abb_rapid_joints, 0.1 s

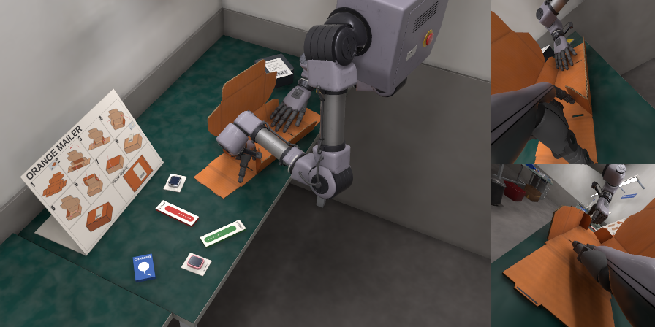R joints -3 -4 87 44 -87 -97, 335 -101 748, 1 19 -98, -4 98 19, 30, tips 55 104 74, 30 143 97, 5 155 100, -20 145 97, -44 122 86. L joints -21 13 117 42 -79 -63, 286 237 818, -2 5 -100, -39 92 6, 71, tips 15 12 123, 26 -104 125, 5 -44 75, -11 -40 66, -27 -38 60. Torso joints 551. Base. Camera -524 1213 2112, 45 -54 -71, -77 -64 0
T_ROB_R: MoveAbsJ [-2.9,-3.9,86.6,44.3,-86.6,-96.7], vmax, fine, tool0;
T_ROB_R: g_MoveTo 30.2;
T_ROB_R: Set_thumb [55.1,103.8,74.3];
T_ROB_R: Set_index [30.3,143.4,96.9];
T_ROB_R: Set_middle [5.0,154.7,100.3];
T_ROB_R: Set_ring [-20.1,144.6,97.2];
T_ROB_R: Set_little [-44.3,122.0,85.6];
T_ROB_L: MoveAbsJ [-21.5,13.4,117.3,42.1,-78.9,-62.7], vmax, fine, tool0;
T_ROB_L: g_MoveTo 71.2;
T_ROB_L: Set_thumb [15.1,12.5,122.9];
T_ROB_L: Set_index [25.7,-103.6,124.7];
T_ROB_L: Set_middle [5.0,-43.8,74.5];
T_ROB_L: Set_ring [-11.3,-40.3,66.2];
T_ROB_L: Set_little [-27.0,-37.6,59.6];
Set_torso [551.4];
Set_base [0.0,0.0,0.0];

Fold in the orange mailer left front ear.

T_ROB_R: MoveAbsJ [-3.0,-7.3,85.6,35.0,-84.9,-95.1], vmax, fine, tool0;
T_ROB_R: g_MoveTo 15.1;
T_ROB_R: Set_thumb [55.2,103.8,74.3];
T_ROB_R: Set_index [28.3,136.5,104.4];
T_ROB_R: Set_middle [4.0,126.5,123.4];
T_ROB_R: Set_ring [-20.1,142.0,100.1];
T_ROB_R: Set_little [-44.5,122.0,85.6];
T_ROB_L: MoveAbsJ [-21.5,14.2,117.4,42.7,-78.7,-62.5], vmax, fine, tool0;
T_ROB_L: g_MoveTo 70.6;
T_ROB_L: Set_thumb [15.7,11.7,123.1];
T_ROB_L: Set_index [25.7,-102.1,124.7];
T_ROB_L: Set_middle [5.0,-43.9,74.6];
T_ROB_L: Set_ring [-11.4,-40.2,66.3];
T_ROB_L: Set_little [-27.1,-37.7,59.2];
Set_torso [550.3];
Set_base [0.0,-0.1,0.0];
